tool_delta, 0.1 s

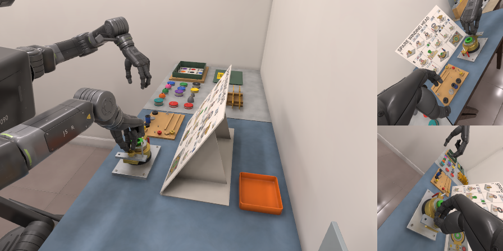R -162 445 632, 14 99 0, 25 -4 97, 0, tips 21 45 122, 24 57 125, 6 54 124, -10 41 62, -22 40 56. L -192 371 976, 0 100 0, -82 0 57, 61, tips 15 -9 124, 24 -85 126, 6 -85 125, -10 -40 66, -21 -40 59. Base. Camera 533, 2 50 87, 100 -3 0

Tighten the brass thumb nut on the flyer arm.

R500500500500500500500t495496501i499500500m500501500r500500500l501500501 L500500500t500500500i500500500m500500500r500500499l499500499 B500500500
